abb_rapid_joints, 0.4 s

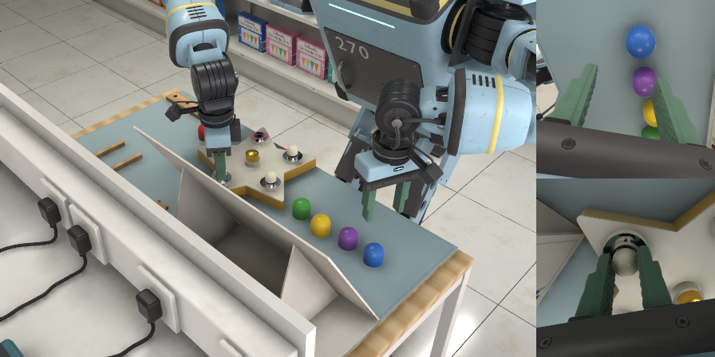R joints 134 14 -121 90 -70 64 106, 517 -57 67, 0 1 -100, -63 -77 -1, 22. L joints 126 61 -100 120 94 -87 -54, 432 283 118, 0 0 -100, 92 -39 0, 51. Torso joints 418. Base. Camera 1117 694 809, -55 -56 -62, -71 71 -1
T_ROB_R: MoveAbsJ [133.6,13.8,-121.3,89.7,-70.2,63.9,105.8], vmax, fine, tool0;
T_ROB_R: g_MoveTo 22.1;
T_ROB_L: MoveAbsJ [126.0,61.1,-99.7,120.0,94.0,-86.8,-54.4], vmax, fine, tool0;
T_ROB_L: g_MoveTo 51.2;
Set_torso [417.8];
Set_base [0.0,0.0,0.0];

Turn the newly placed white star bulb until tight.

T_ROB_R: MoveAbsJ [138.5,10.8,-128.1,90.0,-63.5,58.7,156.6], vmax, fine, tool0;
T_ROB_R: g_MoveTo 18.1;
T_ROB_L: MoveAbsJ [126.4,61.1,-99.5,120.1,94.2,-87.1,-54.4], vmax, fine, tool0;
Set_torso [415.8];
